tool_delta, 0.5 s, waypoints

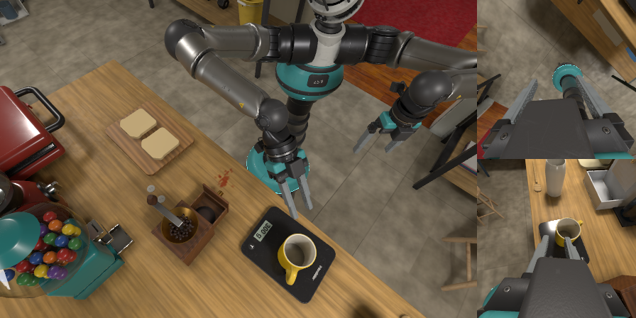R 163 564 191, 37 71 -60, -85 -1 -53, 32. L 392 586 372, 0 100 0, -100 0 -4, 80. Camera 746, 3 87 49, 100 -3 0

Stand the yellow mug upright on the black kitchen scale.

R501499494500500500500 L500500500
